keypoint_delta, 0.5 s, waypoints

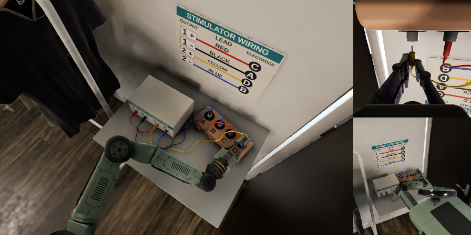R 292 920 332, 72 0 70, -70 0 72, 11. Base. Camera 1020, 0 90 43, 100 0 0

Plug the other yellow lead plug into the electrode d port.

R501519500491500509507500493
